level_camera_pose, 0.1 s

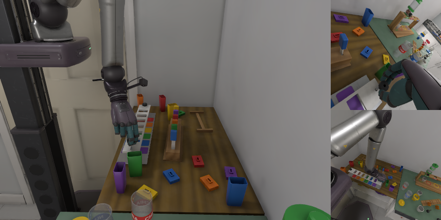R -116 395 613, 0 100 0, 43 0 -90, 17, tips 15 31 124, 24 63 125, 6 64 125, -10 42 56, -22 42 51. Camera 493, 0 42 91, 100 -1 0
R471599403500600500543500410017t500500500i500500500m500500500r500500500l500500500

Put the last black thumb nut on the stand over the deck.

R471601404500600500543500410003t502516495i499492498m500491497
